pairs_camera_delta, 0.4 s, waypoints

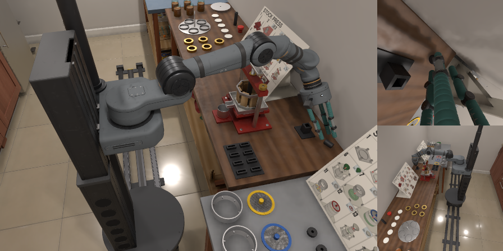R 544 32 1068, 38 90 20, 92 -37 -10, 37. Base. Camera 1648, -1 -69 -72

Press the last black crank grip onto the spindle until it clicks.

position x=+2 y=+5 z=+2 rotation rx=-0.1 ry=-0.1 rz=-0.2 | base forward=+0 left=+0 turn_left=-0.1
